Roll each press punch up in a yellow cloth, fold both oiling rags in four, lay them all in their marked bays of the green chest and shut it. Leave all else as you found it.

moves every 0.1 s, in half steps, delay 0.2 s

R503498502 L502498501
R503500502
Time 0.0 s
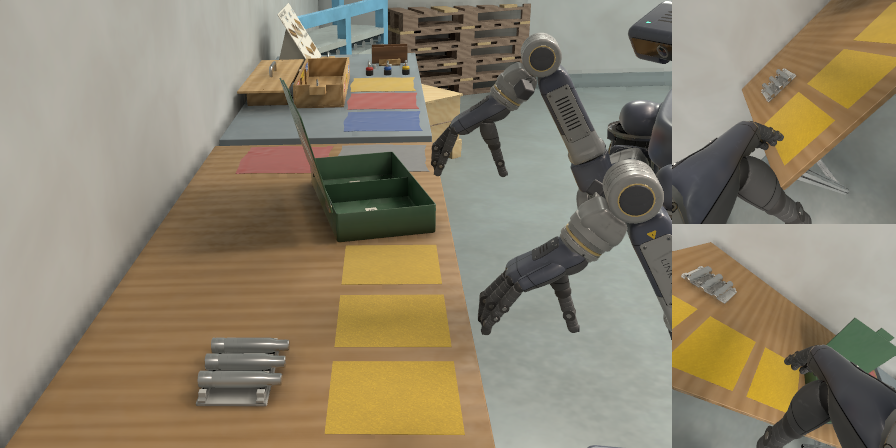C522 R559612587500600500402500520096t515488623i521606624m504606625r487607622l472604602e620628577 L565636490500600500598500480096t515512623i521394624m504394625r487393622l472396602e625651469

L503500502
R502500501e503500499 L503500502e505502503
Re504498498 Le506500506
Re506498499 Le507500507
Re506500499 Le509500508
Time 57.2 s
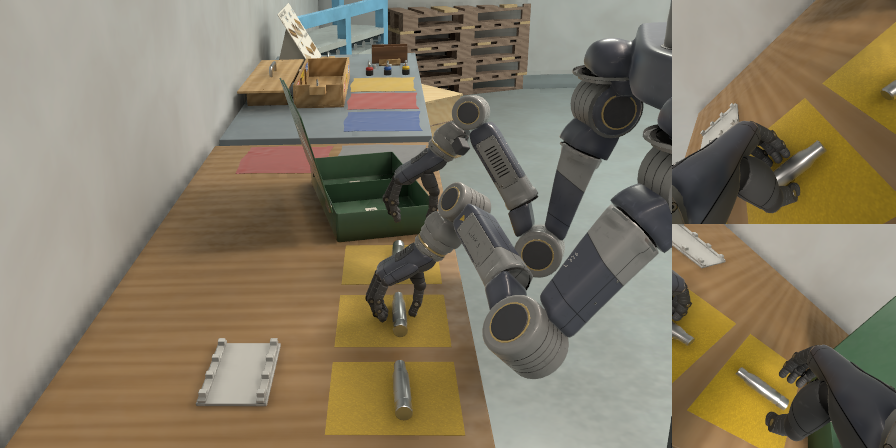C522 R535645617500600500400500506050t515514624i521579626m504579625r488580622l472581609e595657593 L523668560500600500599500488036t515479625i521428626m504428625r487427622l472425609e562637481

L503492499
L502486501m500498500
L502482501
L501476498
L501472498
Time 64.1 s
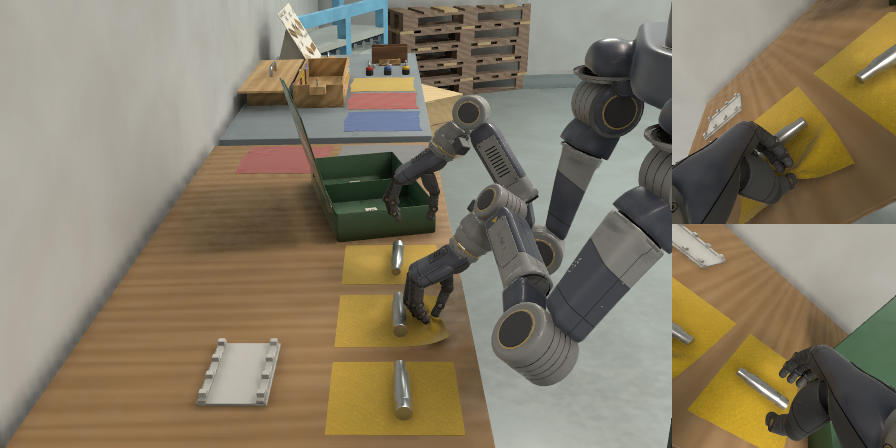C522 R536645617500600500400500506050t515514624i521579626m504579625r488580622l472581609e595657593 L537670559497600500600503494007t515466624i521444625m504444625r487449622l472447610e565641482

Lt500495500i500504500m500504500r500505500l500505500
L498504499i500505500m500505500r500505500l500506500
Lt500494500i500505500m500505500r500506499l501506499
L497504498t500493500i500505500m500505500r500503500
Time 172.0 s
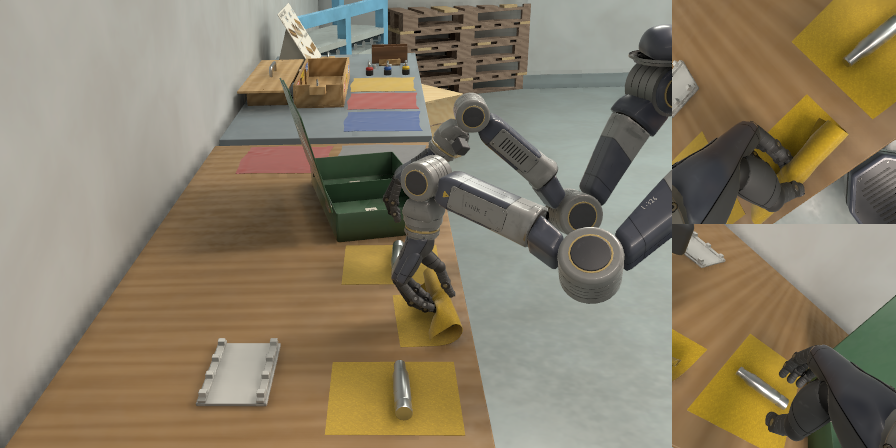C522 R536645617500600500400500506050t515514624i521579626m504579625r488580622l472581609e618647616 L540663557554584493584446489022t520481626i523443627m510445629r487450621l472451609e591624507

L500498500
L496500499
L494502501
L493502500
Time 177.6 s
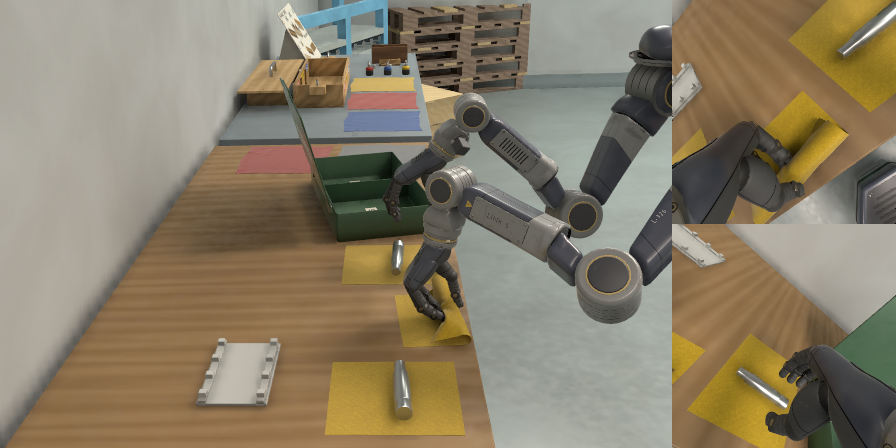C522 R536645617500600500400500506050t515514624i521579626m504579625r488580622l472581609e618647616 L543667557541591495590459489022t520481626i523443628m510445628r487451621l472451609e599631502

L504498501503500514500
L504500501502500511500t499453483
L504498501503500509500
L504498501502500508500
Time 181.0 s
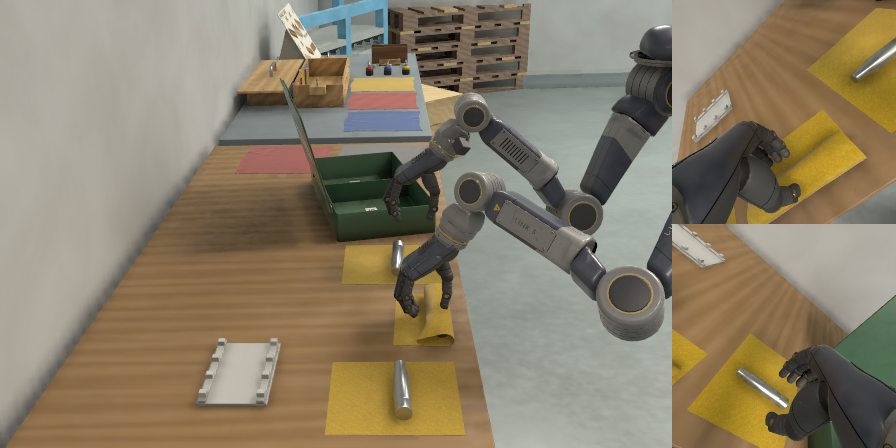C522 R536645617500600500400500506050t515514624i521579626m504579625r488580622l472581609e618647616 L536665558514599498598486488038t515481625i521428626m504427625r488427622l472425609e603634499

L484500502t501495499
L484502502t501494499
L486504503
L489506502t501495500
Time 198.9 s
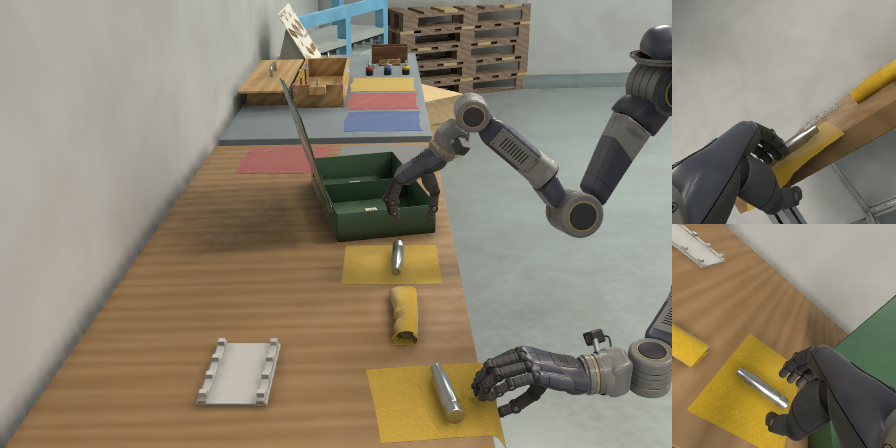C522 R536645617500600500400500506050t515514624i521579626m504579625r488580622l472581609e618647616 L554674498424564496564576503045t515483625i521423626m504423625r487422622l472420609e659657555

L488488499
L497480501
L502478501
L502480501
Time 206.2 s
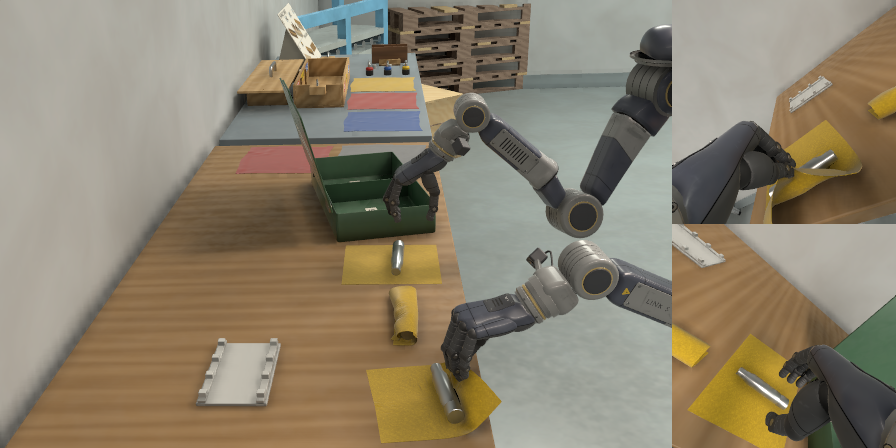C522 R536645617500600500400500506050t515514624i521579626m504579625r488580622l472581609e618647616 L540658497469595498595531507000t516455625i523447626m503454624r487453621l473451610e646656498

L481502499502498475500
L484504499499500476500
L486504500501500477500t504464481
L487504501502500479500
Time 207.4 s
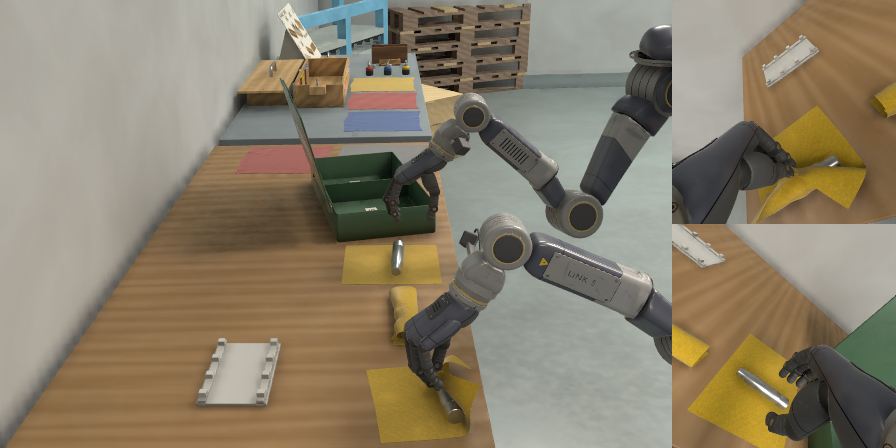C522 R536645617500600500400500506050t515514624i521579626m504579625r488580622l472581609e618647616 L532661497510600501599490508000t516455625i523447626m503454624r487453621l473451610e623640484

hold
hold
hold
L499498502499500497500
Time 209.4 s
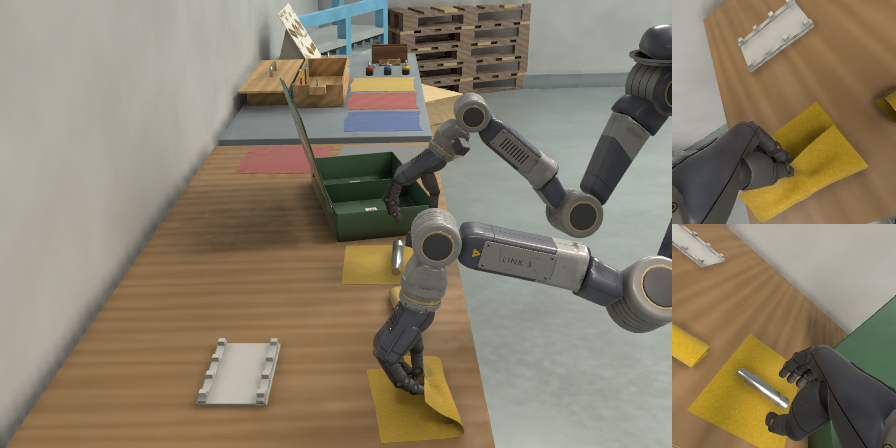C522 R536645617500600500400500506050t515514624i521579626m504579625r488580622l472581609e618647616 L526663496540591503591459508000t516454625i523446627m503454624r487453621l473451610e604625486

hold
L501496503499500504500t504467483i496523489m502506496r500499501l499499500
L501494503499500509500t501486494i498507497m500492501r499488502l497492502
L500494500499500512500t500518501i499484501m499477503r499471502l496476503
L500494500499500512500t499537500i499473499m500465501r498465499l500466500
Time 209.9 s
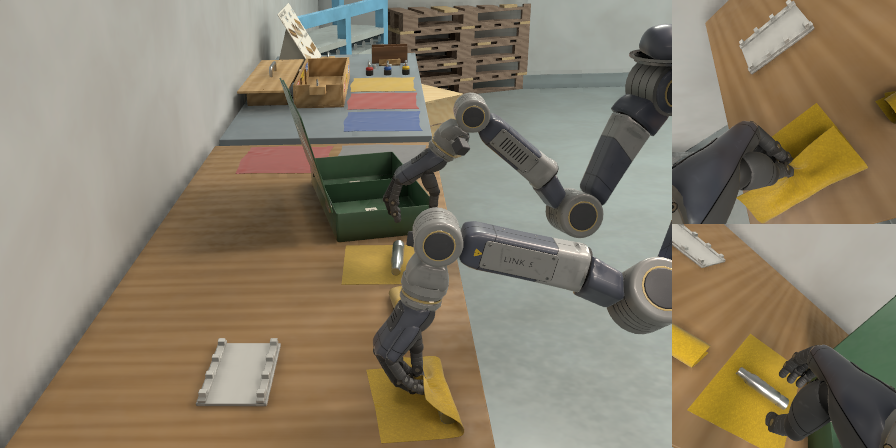C522 R536645617500600500400500506050t515514624i521579626m504579625r488580622l472581609e618647616 L526662496537593503592462508000t516453625i523445627m504452625r487450622l472449610e605626485

L499494502499500512500t500539500i498471498m502470500r501476498l503473498
L499494502499500512500i499482498m502486499r502488498
L499494502499500512500t500509499m500494499l502494498
L501494503498500511500t500502500i500499500
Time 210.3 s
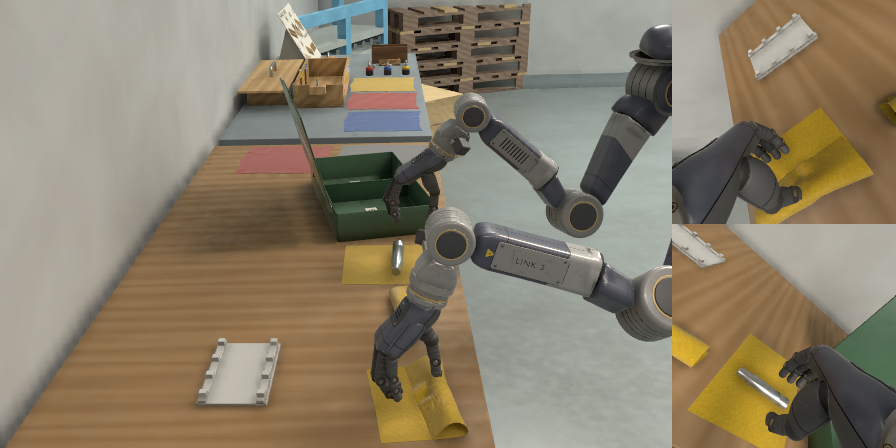C522 R536645617500600500400500506050t515514624i521579626m504579625r488580622l472581609e618647616 L525661496529596503595471508059t515490625i521416626m504417626r487416622l472415610e609628484

L502496501498500506500
hold
hold
hold
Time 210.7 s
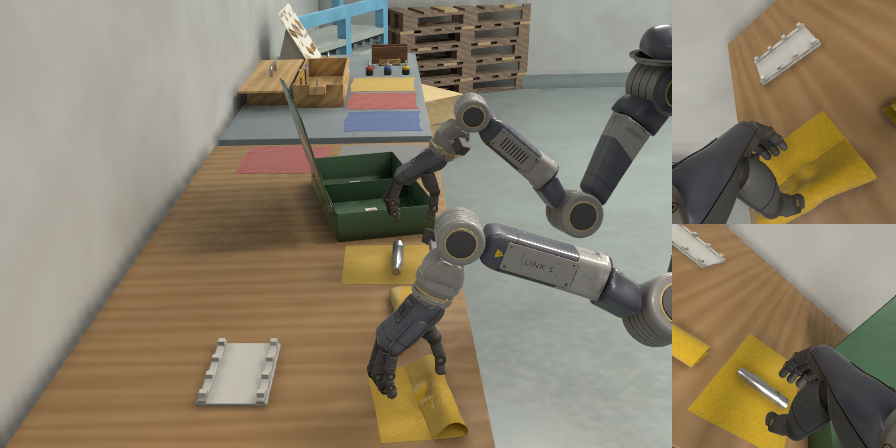C522 R536645617500600500400500506050t515514624i521579626m504579625r488580622l472581609e618647616 L525661496524597502597476508063t515492625i521415626m504415625r488414621l473412609e610630484

L505498503499500504500t500492500i500508500m500508500r500508500l500509500
L511498502500500507500t500488500i500512500m500512500r500512500l500512500
L518498502499502512500t500489500i500512500m500512500r500511500l500511500
L522498503500504514500t500496500i500502500m500501500l500504500
L527500503499504516500t501486497i500507498m500503499l500502500
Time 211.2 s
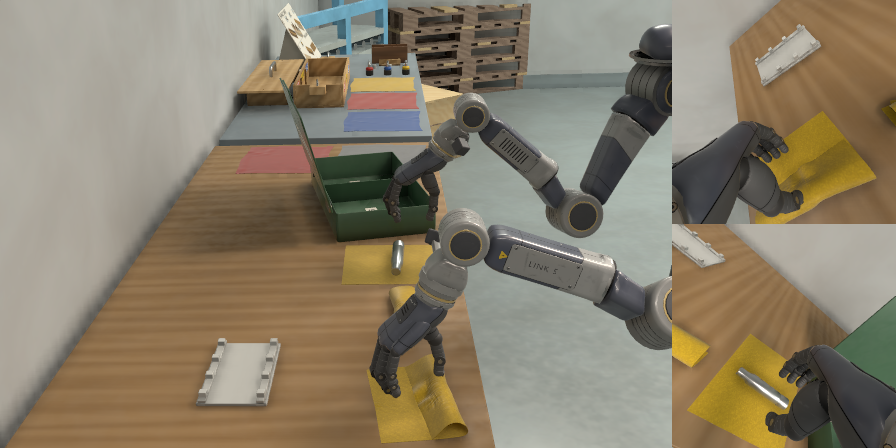C522 R536645617500600500400500506050t515514624i521579626m504579625r488580622l472581609e618647616 L526661496521598502598479508045t515484625i521424626m504424625r488424622l473422609e614633484

L528500504498504521500t500500499i500502500m500501500
L527500503498504521500t500491498i500507499m500505499
L525500502499504516500t499504501i500498500m500501500e544528503
L522500503500504514500t500495500i500502500m500501500
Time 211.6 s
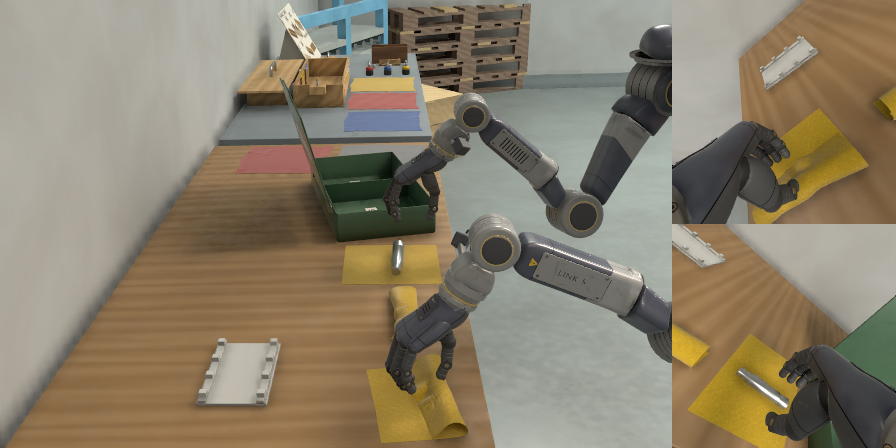C522 R536645617500600500400500506050t515514624i521579626m504579625r488580622l472581609e618647616 L530661497507600501600493505032t516476623i521430625m504427625r488427621l473426609e624641485

L518498505499502512500t500504501i500497501m500499501
L511498505500502507500
hold
L502498501500500500500
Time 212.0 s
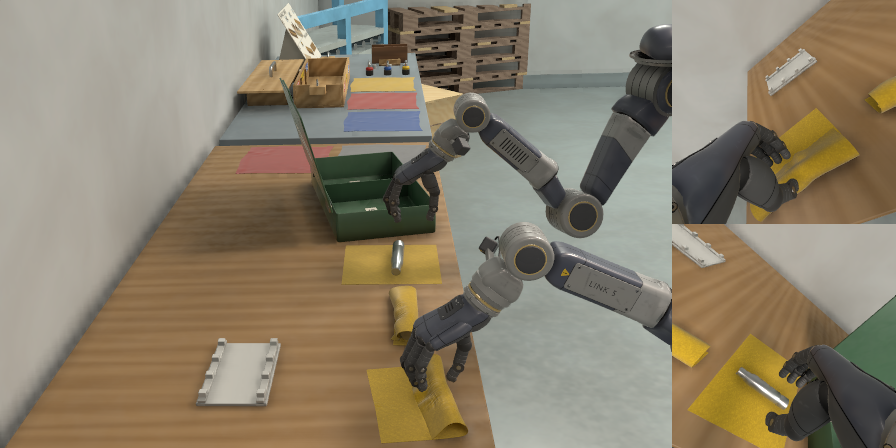C522 R536645617500600500400500506050t515514624i521579626m504579625r488580622l472581609e618647616 L534661497497600500600503503031t515475624i521430625m504428625r488427621l473426609e631646486

hold
L502500501
L503502502
L503506502501500503500
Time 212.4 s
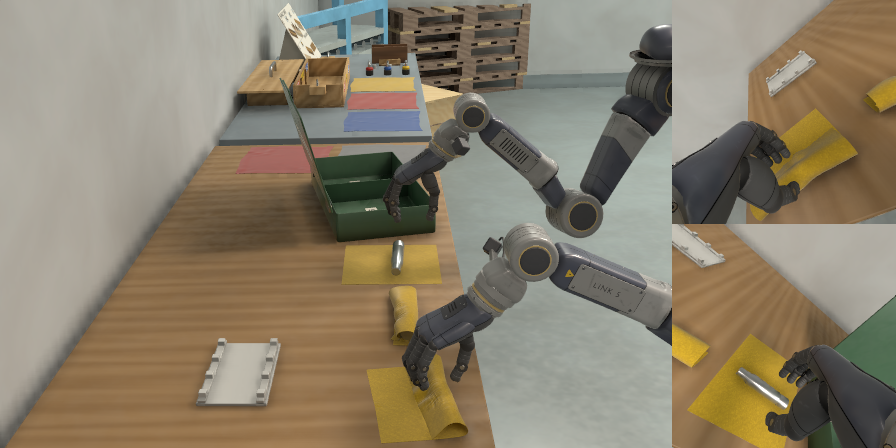C522 R536645617500600500400500506050t515514624i521579626m504579625r488580622l472581609e618647616 L534661497496600500600504502034t515477624i521429626m504428625r488427621l473426609e631646486

L503510502499500504500
L506512502498500506500
L506512502498500506500
L504512501498500506500
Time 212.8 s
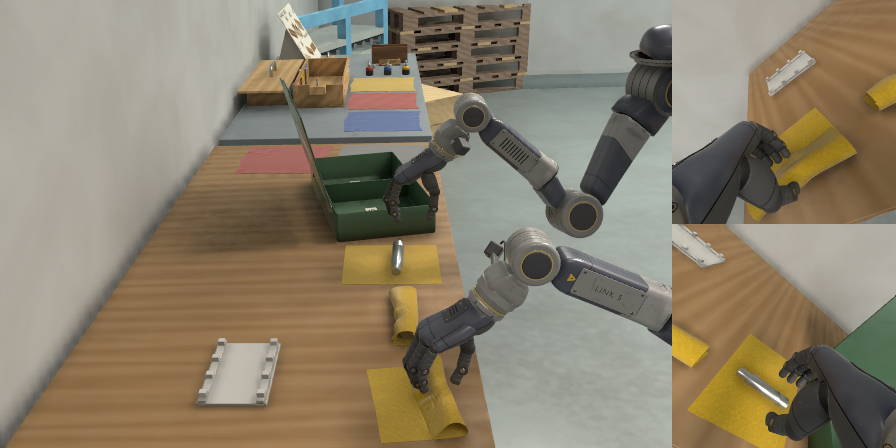C522 R536645617500600500400500506050t515514624i521579626m504579625r488580622l472581609e618647616 L534664497494600500600506502034t515477624i521429626m504428625r488427621l473426609e634648488

L503510502501500506500
L503508502501500506500
L503508502
L504506501499500502500
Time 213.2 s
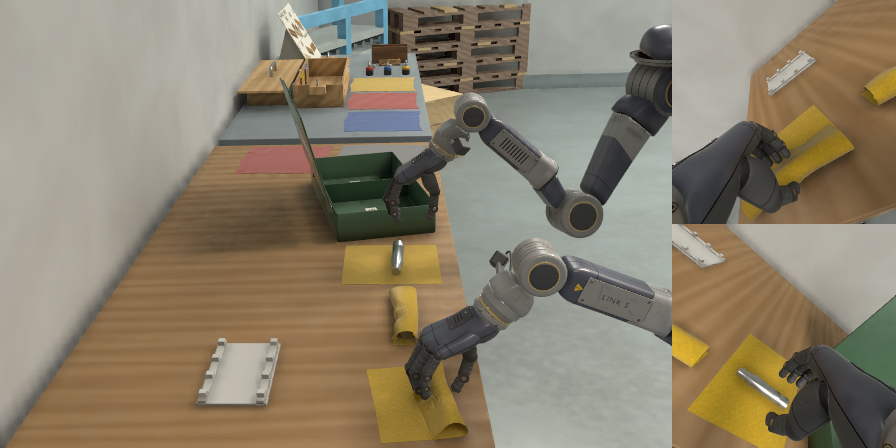C522 R536645617500600500400500506050t515514624i521579626m504579625r488580622l472581609e618647616 L535666497490599500599510502034t515477624i521429626m504428625r488427621l473426609e637650491

L504504501499500502500
L503502502
hold
hold
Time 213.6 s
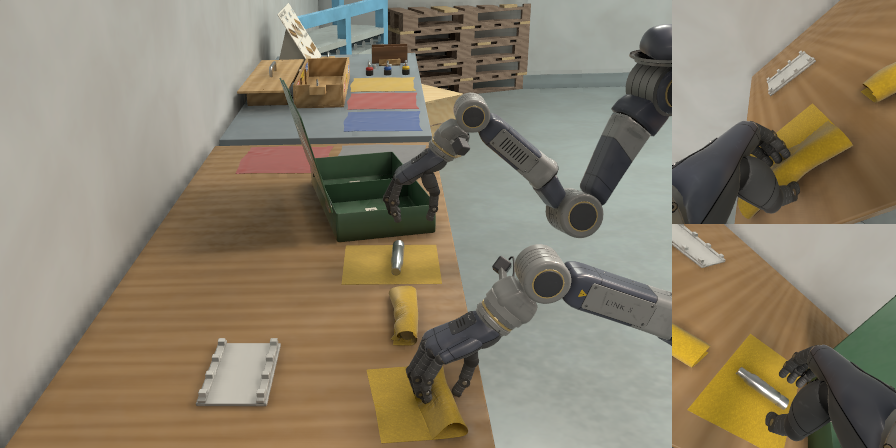C522 R536645617500600500400500506050t515514624i521579626m504579625r488580622l472581609e618647616 L535668497488599500599512502034t515477624i521429626m504428625r488427621l473426609e638651492

Lt500497500i500505500m500505500r500504500l500504500
Lt500496500r500505500l500505500
Li500506500m500506500r500505500l500505500
Lt500497501i500506500m500506500r500505500l500505500
Lt500497501i500507500m500506500r500505500l500505500
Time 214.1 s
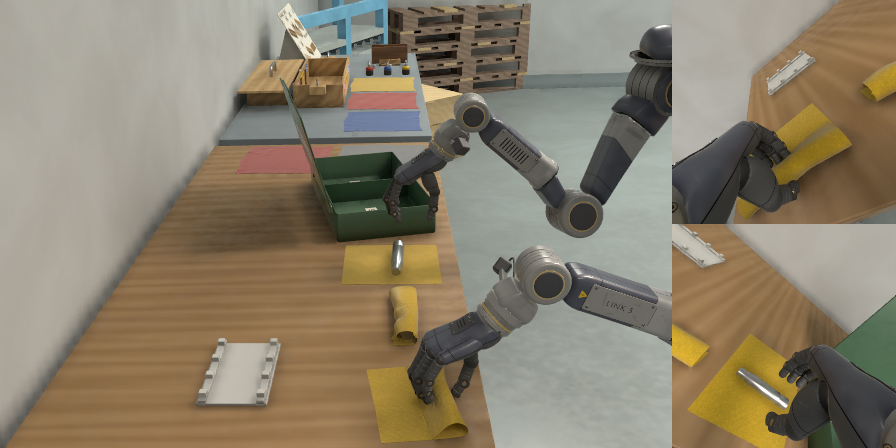C522 R536645617500600500400500506050t515514624i521579626m504579625r488580622l472581609e618647616 L535668497488599500599512502028t515475624i521432626m504432626r488431621l473430609e638651492

Lt500495500i500508499m500506499r500505500l500505500
Lt500492499i500509499m500507499r500505500l500505500
Lt500496499i500505499m501507499r500505500l500505500
Lt500489498i500508498m501504499r500507500l500507500
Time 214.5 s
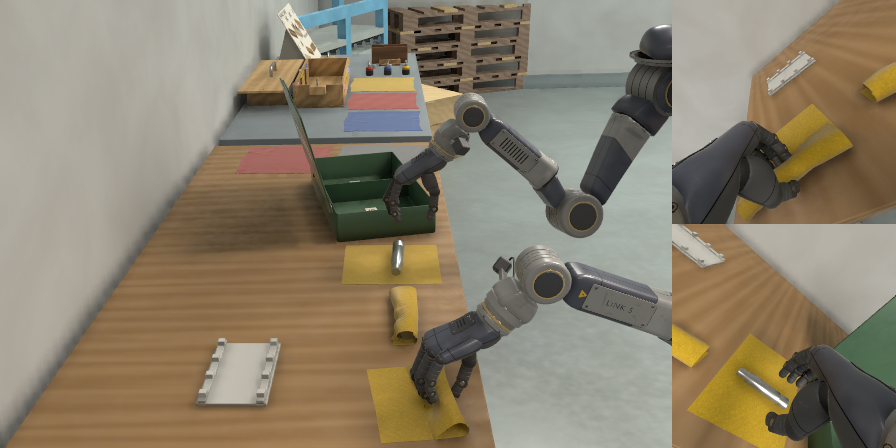C522 R536645617500600500400500506050t515514624i521579626m504579625r488580622l472581609e618647616 L535668497488599500599512502025t515476626i521435627m503436626r488437622l472436609e638651492

Lt501475493i499515495m501507496r500507500
Lt503463487i499520493m500510495
Lt504459483i499523491m500511495r501507497
L501498503501502496500r501508497
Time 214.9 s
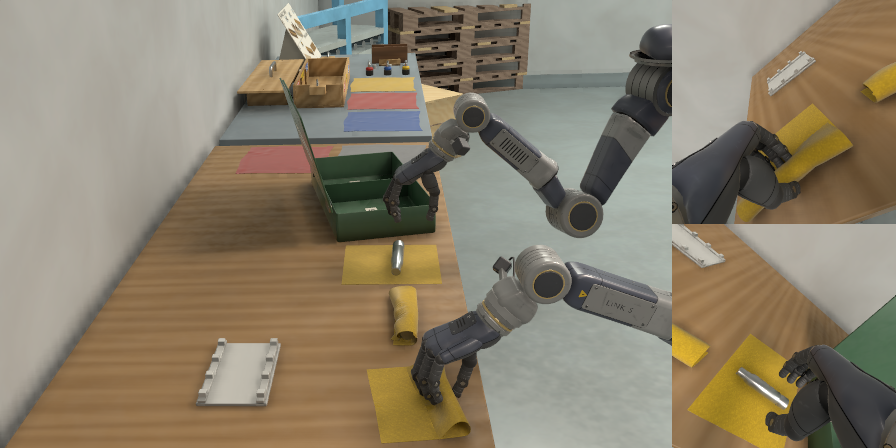C522 R536645617500600500400500506050t515514624i521579626m504579625r488580622l472581609e618647616 L535668497488599499599512502024t516476626i521437626m504438626r487440623l472443609e638651491

L499496502501502491500t503460484
L499492502501502488500r500506497
L498488503500504486500t502459483m501511495l500501500
L496484502501506481500i498524491m501512495
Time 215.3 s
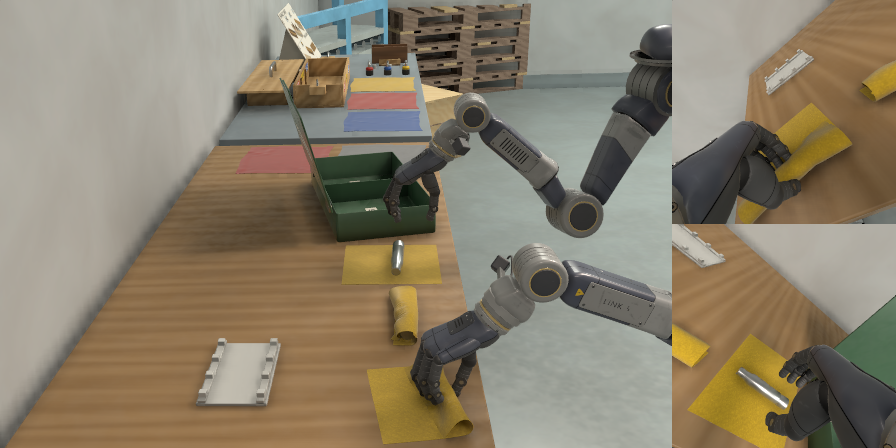C522 R536645617500600500400500506050t515514624i521579626m504579625r488580622l472581609e618647616 L535668497493600500600507501023t518475625i522437627m503438626r488442622l472444609e635649489

L496482502500506478500l500501500
L496482502499506476500r501504499
L496482502498508474500l500501500
L496484502498508474500
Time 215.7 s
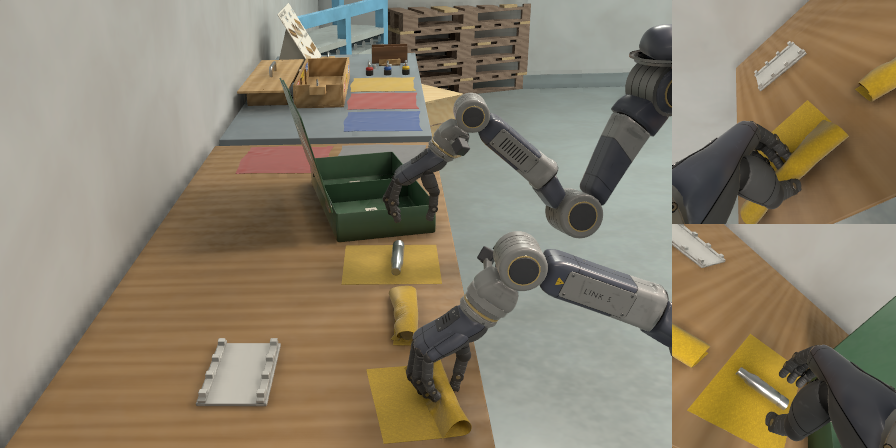C522 R536645616500600500400500506050t515514624i521579626m504579625r488580622l472581609e618647616 L534666497508600500600492497022t518475625i523436627m504439626r487443621l472445609e625642484

L496488502498506474500i497525490r500503499
L496496502496506473500t502478489l500501500e453456495
L496496502497506476500t503479490i497516493r500501500
L496496502497506476500m500505498r500501500
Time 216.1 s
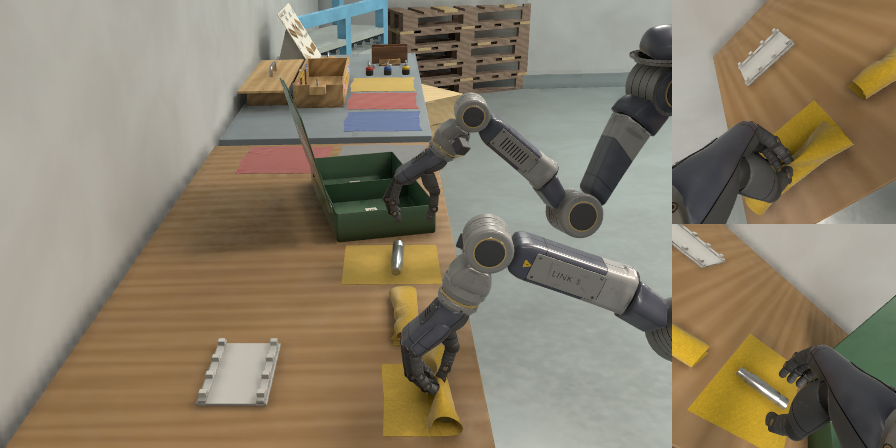C522 R536645617500600500400500506050t515514624i521579626m504579625r488580622l472581609e618647616 L534663497528596497596472492000t516456620i523445625m504446623r488447620l472446609e615632482

L498496503498506477500t503479489i498518492m500506498l500501500
L498496503498506482500t504478489i500519492r500501500l500502500
L499494502498504484500
L499496502497502486500m501508497r500501500
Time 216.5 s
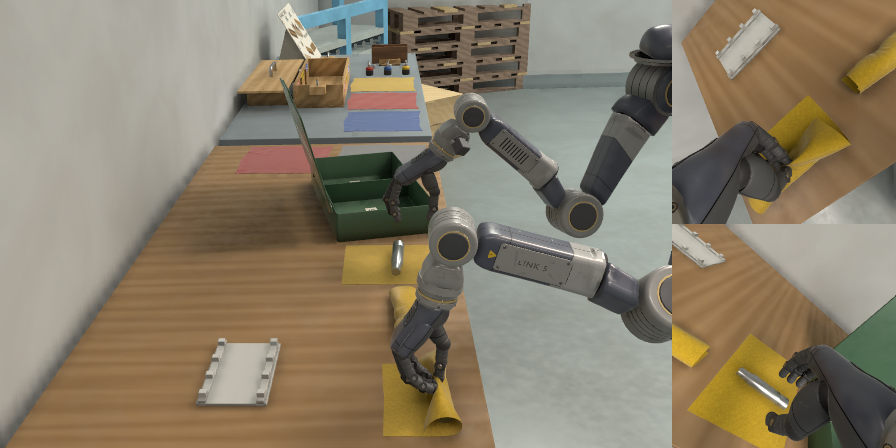C522 R536645617500600500400500506050t515514624i521579626m504579625r488580622l472581609e618647616 L533662497544589494589455488000t513456621i517444625m503446624r488448620l472447609e606625484

L499496502498502489500t506477489i503520492r500501500
L501496503500502493500l501501500
L501496503499502497500i502521491r500501500
Lt505476488i500521491m501509496r500501500
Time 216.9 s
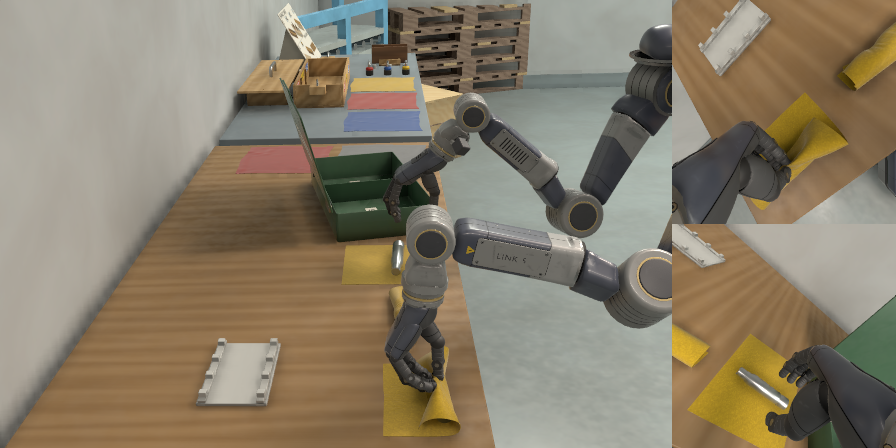C522 R536645617500600500400500506050t515514624i521579626m504579625r488580622l472581609e618647616 L533662497553585492584447487000t514456621i519444626m503446625r488449620l472448609e602621486

Lr500502499l500501500
L503498502500500500500
Li497521491l500501500
Ll500501500
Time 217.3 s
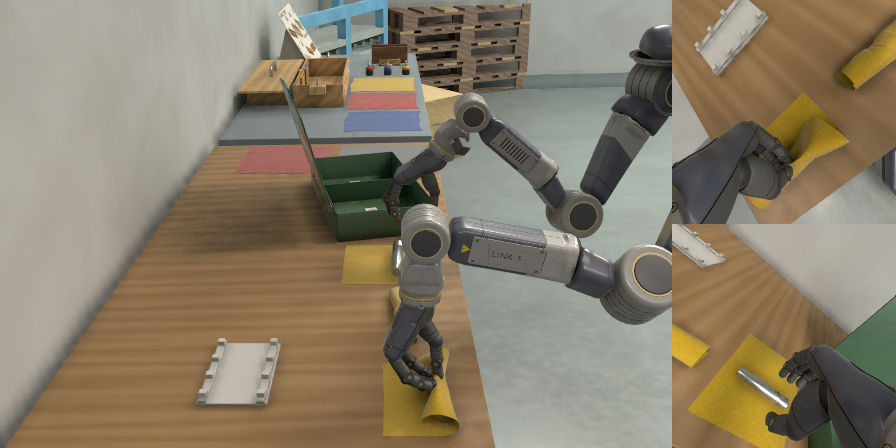C522 R536645617500600500400500506050t515514624i521579626m504579625r488580622l472581609e618647616 L533662497553584491583446487000t516455622i523444626m503448624r488451620l473449609e601621486

Lt503475487m501507497
Li496521491
L503498502499500504500m501507497l500501500
L504498501502498508500i496522490m501508496
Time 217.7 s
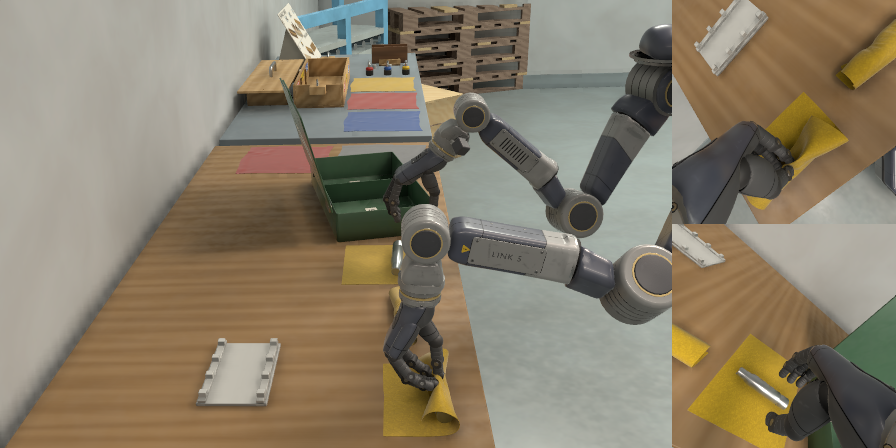C522 R536645617500600500400500506050t515514624i521579626m504579625r488580622l472581609e618647616 L533662497553584492583446487000t517455622i523445626m503449624r488451619l472451609e601621486

L507496500501498513500t503474486
L509496501502498516500
L509496501503498521500
L509496501503496524500
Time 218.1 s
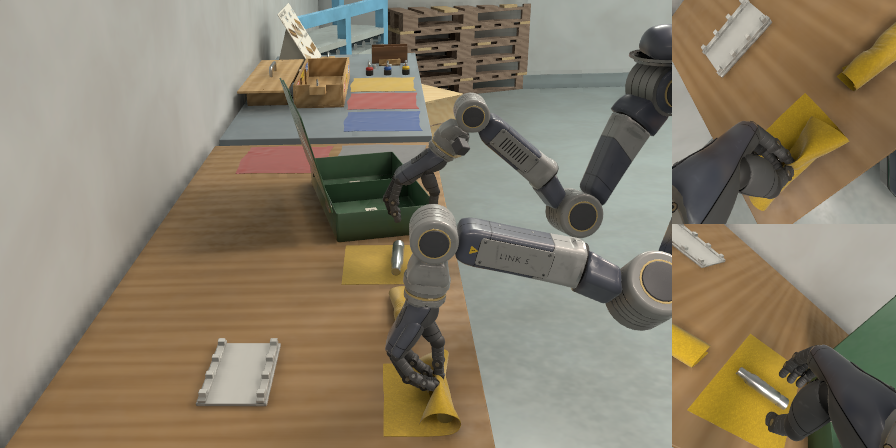C522 R536645617500600500400500506050t515514624i521579626m504579625r488580622l472581609e618647616 L533662497547588493587452487000t516456622i522445626m504449624r488451619l472451609e606625484

L512496501503496524500e542532487
L512496501503496524500e543530490
L509496501503496524500
L509498501503496521500
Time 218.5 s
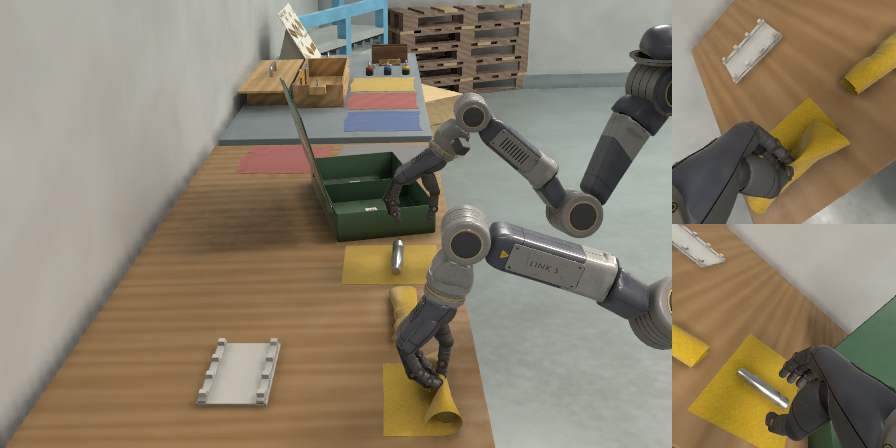C522 R536645617500600500400500506050t515514624i521579626m504579625r488580622l472581609e618647616 L534661497531595496594469488000t516456622i522445626m503449624r488451619l472451609e616632481

L509498501502498518500
L509498501502498516500
L507498500501498513500
L504496501501498510500
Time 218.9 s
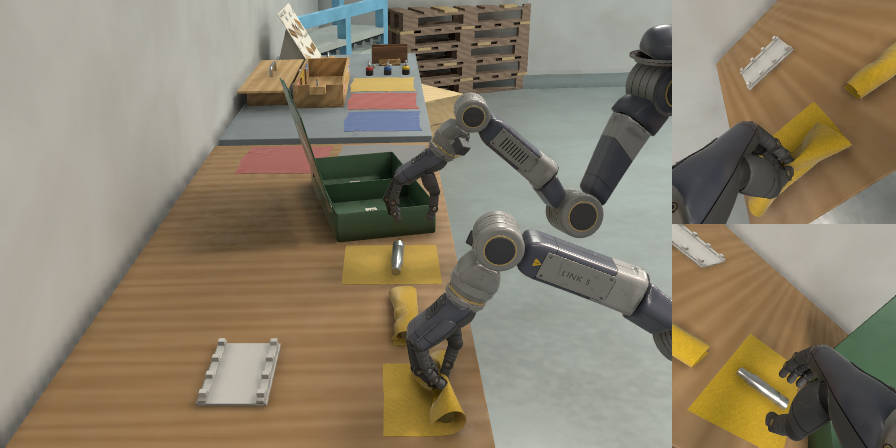C522 R536645617500600500400500506050t515514624i521579626m504579625r488580622l472581609e618647616 L535661497516599498598484490000t516456622i522445626m503449624r488451619l472451609e623638482

L503498502
hold
hold
L503496502499500504500
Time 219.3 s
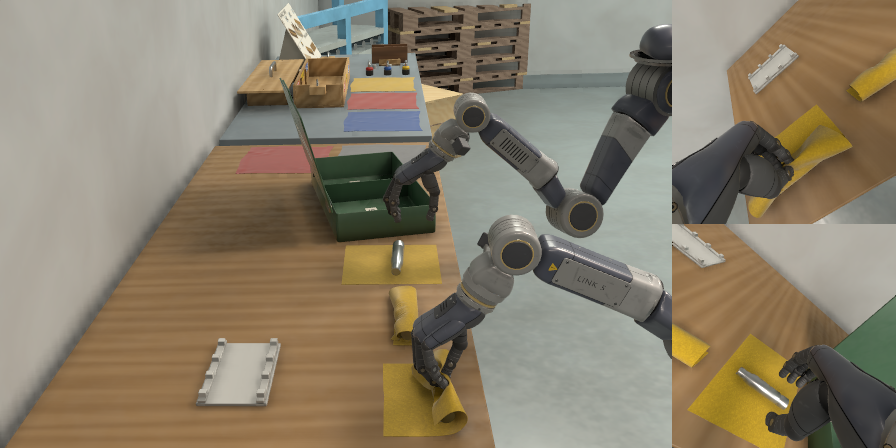C522 R536645617500600500400500506050t515514624i521579626m504579625r488580622l472581609e618647616 L536661497510599499599490491000t516456622i522445626m503449624r488451619l472451609e626640482

L503496502502500508500t502480490i497517493m501503498r500496501l499496501
L504496501501498510500t500500498i499500498m500491500r500490502l498487501
L503494502501498510500t499520502i500486500m500479501r500479502l500476500
L503494502501498510500t499526503i501483499m500483501r500484501
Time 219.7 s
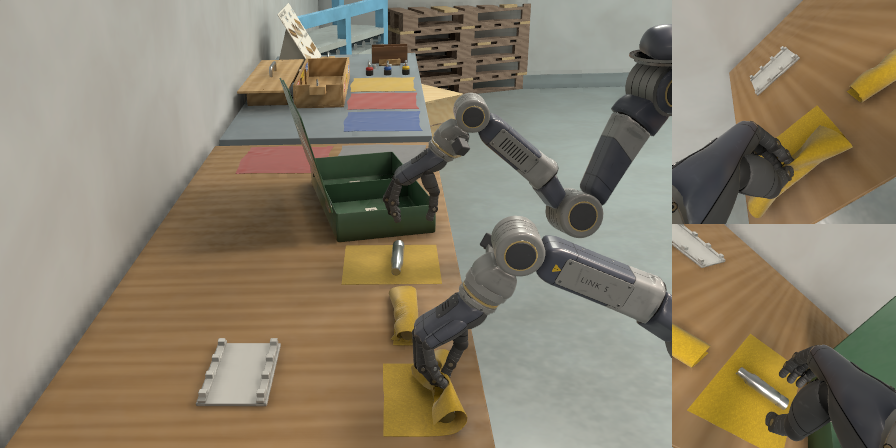C522 R536645617500600500400500506050t515514624i521579626m504579625r488580622l472581609e618647616 L536661497507600500599493492000t516456622i520444627m504448624r488449620l472449610e628642483

L503496502500498507500t499523503i500483500m500486501
L502496501499500504500t500510500i500492499r500492500l501493499
Lt500503500
hold
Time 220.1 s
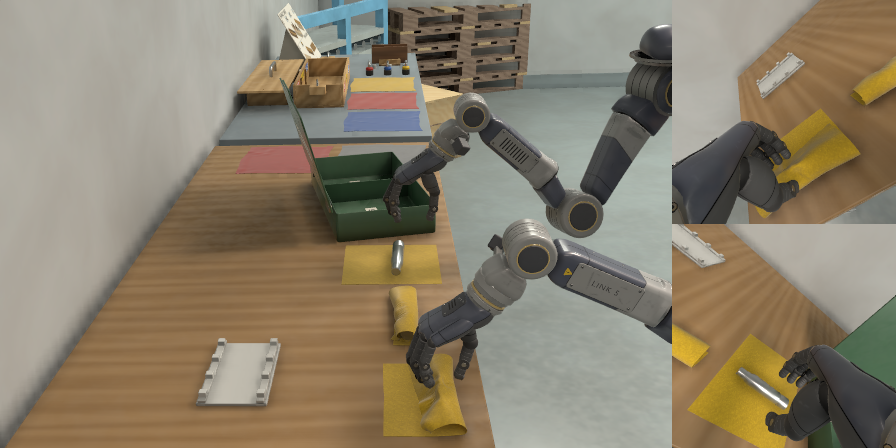C522 R536645617500600500400500506050t515514624i521579626m504579625r488580622l472581609e618647616 L536660497500600500600500493038t515480625i521426626m504428625r488431622l472427610e630644484

L503500502
Lt500496500i500503500m500503500r500503500l500503500
L502500501t501493499i500502500m501502499
L501502503t500497500m500502500
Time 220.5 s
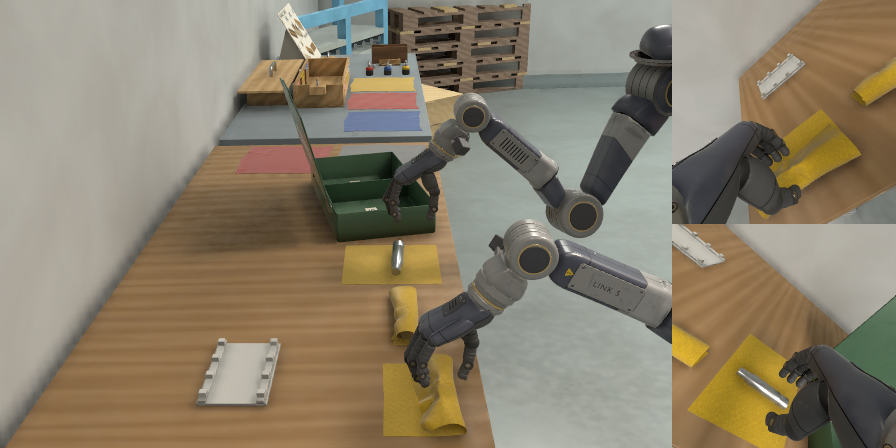C522 R536645617500600500400500506050t515514624i521579626m504579625r488580622l472581609e618647616 L536660497500600500600500493041t515481624i521425625m504426626r488425622l472423609e630644485

L499506502t500494499i500502500m500502499
L499508502t501489497i500506499m500504499
L499510502t500502500i500501500m500501500
L501512503m500499501
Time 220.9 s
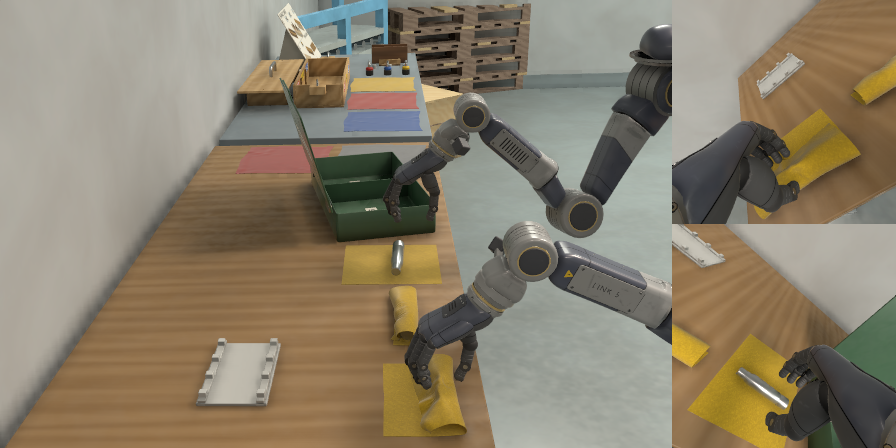C522 R536645617500600500400500506050t515514624i521579626m504579625r488580622l472581609e618647616 L535662497500600500600500493031t515474624i521428625m504429625r488428622l472426609e631644485

L502512501
L502512501
L502514501
L503514502
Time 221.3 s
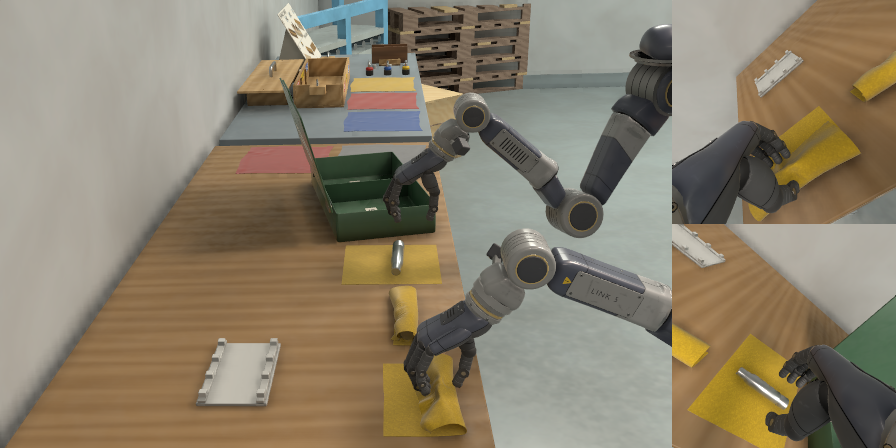C522 R536645617500600500400500506050t515514624i521579626m504579625r488580622l472581609e618647616 L535665497500600500600500493033t515477624i521429625m504429625r488428622l472426609e631646486

L503512502
L502510501
L502508501
L502504501
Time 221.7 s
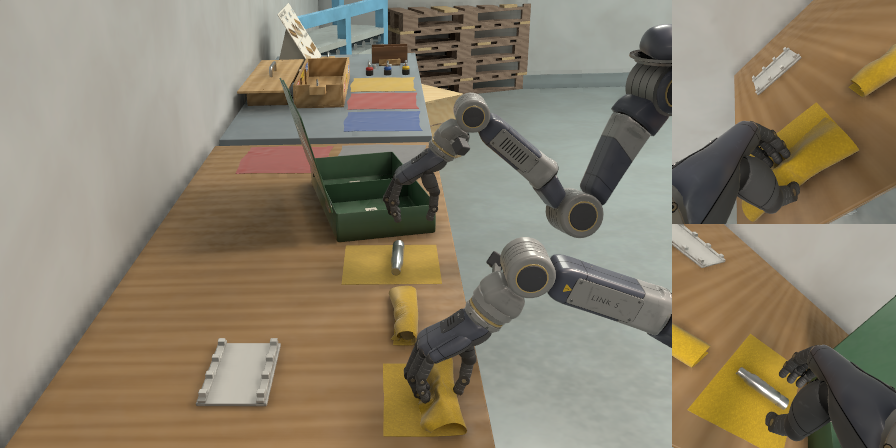C522 R536645617500600500400500506050t515514624i521579626m504579625r488580622l472581609e618647616 L535668497500600500600500493034t515478624i521429625m504429625r488428622l472426609e632647487

L502502501
L503502502
Le501496496
hold
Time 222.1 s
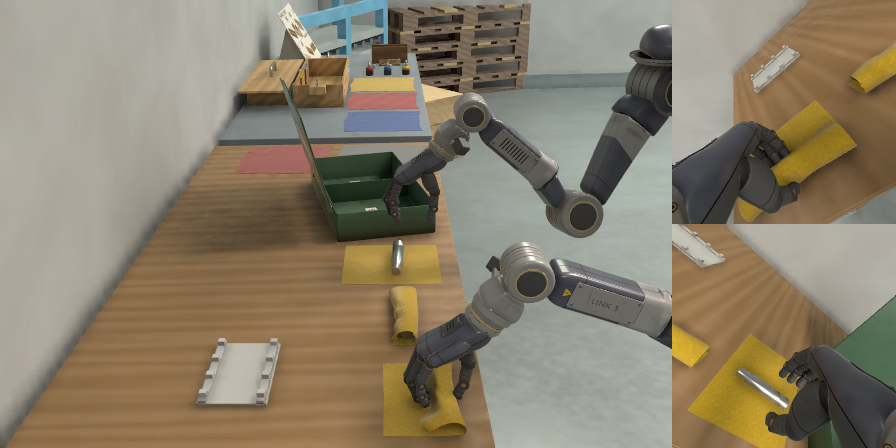C522 R536645617500600500400500506050t515514624i521579626m504579625r488580622l472581609e618647616 L535669497500600500600500493034t515478624i521429625m504429625r488428622l472426609e633647488

hold
hold
hold
Lt500497500i500503500m500504500r500504500l500505500
Lt500496500i500504500m500505500r500505500
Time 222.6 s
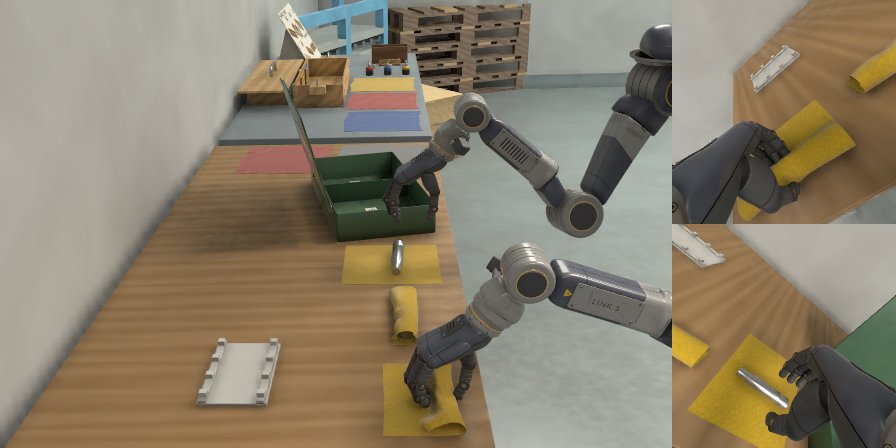C522 R536645617500600500400500506050t515514624i521579626m504579625r488580622l472581609e618647616 L535669497500600500600500493034t515478624i521429625m504429625r488428622l472426609e633647487

Lm500505500r500505500l500505500
Lt500496500i500504500m500505500r500505500l500505500
L502500501i500504500m500505500r500505500l500505500
Lt500496500i500505500m500506500r500505500l500505500
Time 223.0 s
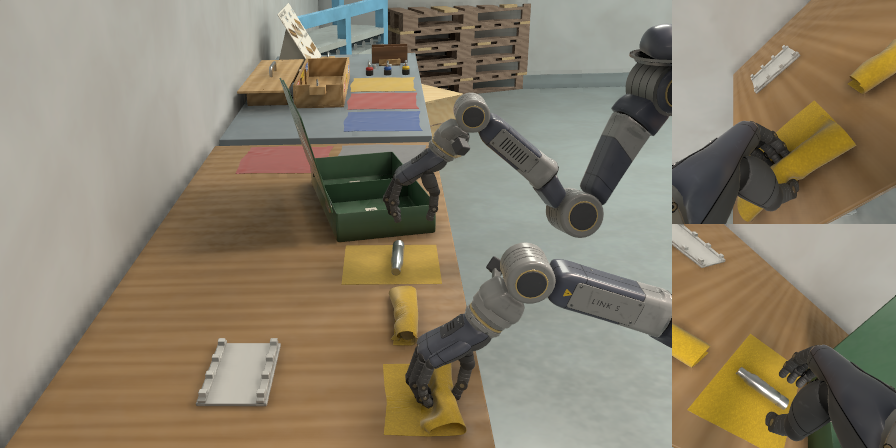C522 R536645617500600500400500506050t515514624i521579626m504579625r488580622l472581609e618647616 L535669497500600500600500493026t515474624i521432625m504433626r488434622l472433609e633647487

Lt500495500i500505500m500506500r500505500l500505500
Lt500499500i500506500m500507499r500506500l500505500
L502500501501500498500i500507500m500501499r500506500l500505500
L502498501501500496500i500508499r500507499l501505500
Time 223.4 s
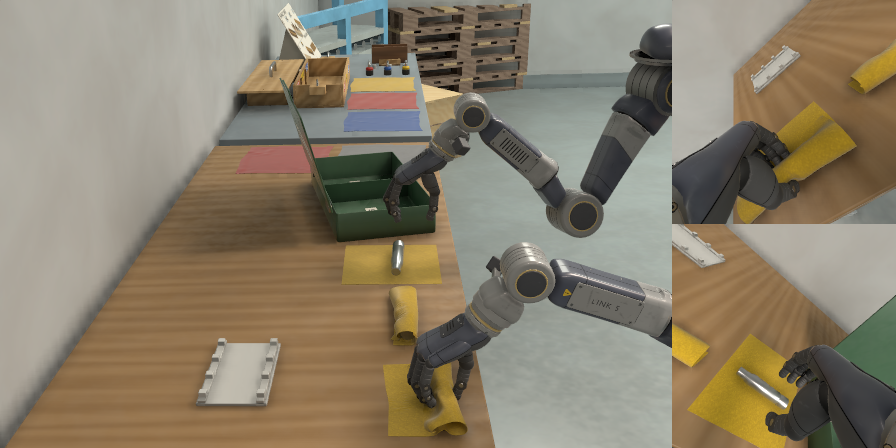C522 R536645617500600500400500506050t515514624i521579626m504579625r488580622l472581609e618647616 L535669497500600500600500492025t516477625i521436626m504438626r488440622l472440609e633647487

L503494502499500494500i500509499r500507499l501505500
L502492501500500493500t500485497i500508497m500504499r500503499l500501500
L502490501498502492500t502471492i499514495m501508498
L502488501499502490500t503459485i499520491m501510496r501506497l500499500
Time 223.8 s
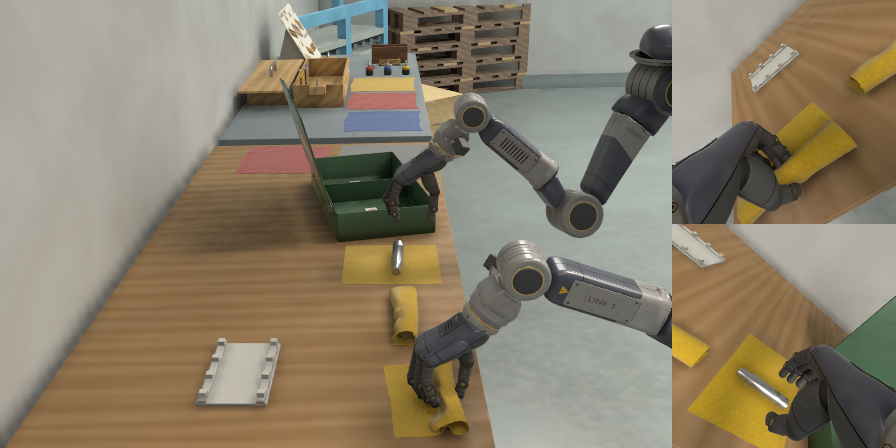C522 R536645617500600500400500506050t515514624i521579626m504579625r488580622l472581609e618647616 L535669497504600500600496492026t516479625i521438627m504438625r487443623l473445609e631645486

L499486502499502490500t503460485m501510496
L499484502498500492500t503460485i499522492l500501500
L501486503m500510496r501506498
Lt502459484i497522491m500511496l500502500
